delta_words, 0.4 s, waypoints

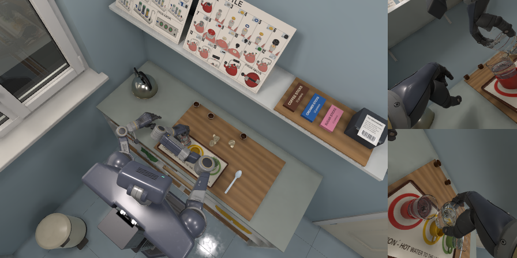R 9 1367 584, 39 90 -19, 57 -8 81, 60, tips 15 10 125, 24 85 125, 6 84 125, -10 43 56, -22 42 51. L -162 1395 701, 59 71 38, -60 71 -38, 32, tips 15 -14 125, 15 -79 126, 6 -44 74, -10 -40 66, -22 -39 60. Base. Camera 2347, 5 91 42, 100 -5 0

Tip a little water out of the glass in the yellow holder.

R right 1 up 2 near 1 tipaway 0 close 14t502536492i498484499m500481496r500500500l500500500 L away 1 tipaway 0 open 1i500499500m500500500r500500500l501500499 B500500500
